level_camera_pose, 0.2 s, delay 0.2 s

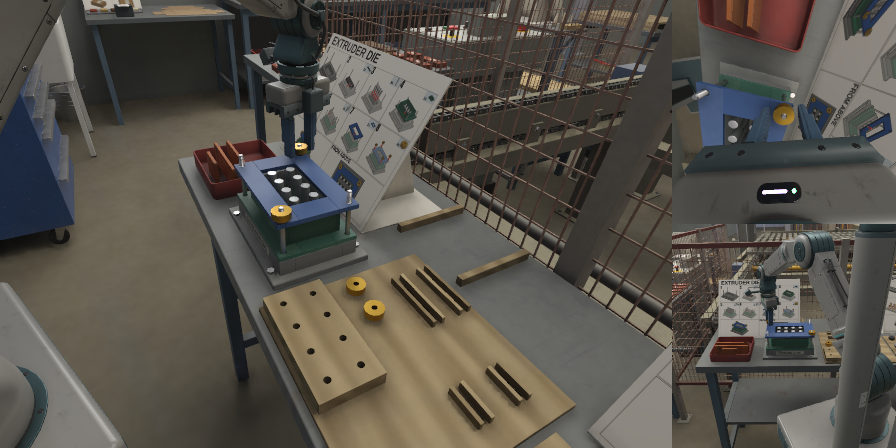R -58 311 694, -1 100 0, 67 0 74, 39. Base. Camera 427, 2 57 82, 100 -3 0
R486578423499600500567500574039 B500500500

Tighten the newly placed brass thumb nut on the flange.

R486578424499600500474500597039
